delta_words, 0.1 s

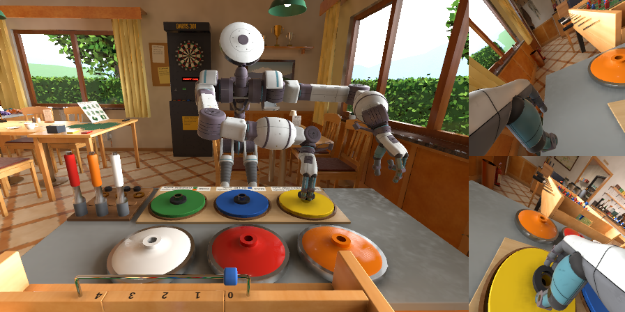R 322 433 880, 0 100 0, -33 0 -94, 60, tips 22 16 153, 30 97 154, 5 97 154. L 619 333 842, 0 100 1, -35 -1 93, 35, tips 21 -20 153, 21 -96 155, 8 -54 93. Base. Camera 505, 0 29 96, 100 -1 0

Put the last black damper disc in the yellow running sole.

R down 5 close 15t500512499i499493499m501495500 L right 0 open 1t500500500i500500500m500500500
